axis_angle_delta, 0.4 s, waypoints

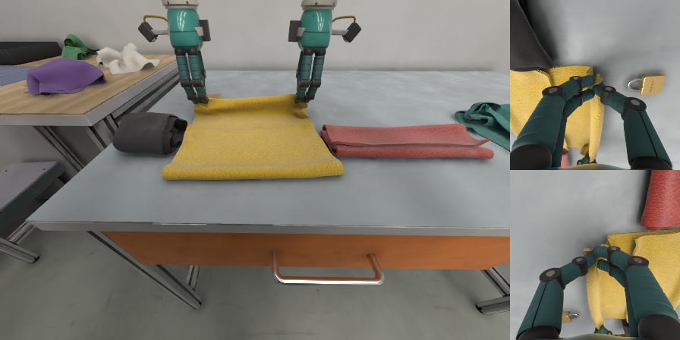R 596 -110 207, -3 1 -100, -100 0 3, 0, tips 0 -6 142, 12 6 144, -12 9 145. L 594 126 208, -3 -1 -100, 100 1 -3, 0, tips 0 5 145, 12 -7 146, -12 -7 146. Base. Head 0 43. Camera 188 0 350, 73 0 -68, 0 -100 0

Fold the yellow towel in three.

right position: -1.7 -0.1 1.4; rotation: -0.01 -1.00 0.01 1.9; thumb: 0.0 1.7 -1.0; index: 0.0 -1.3 -0.6; middle: 0.0 -1.7 -0.7
left position: -1.6 -0.2 1.6; rotation: 0.01 -1.00 -0.03 1.4; thumb: 0.0 -2.5 -1.6; index: 0.0 2.0 -1.0; middle: 0.0 1.9 -1.0
base: 0.0 0.0 0.0
head: 0.0 -0.1
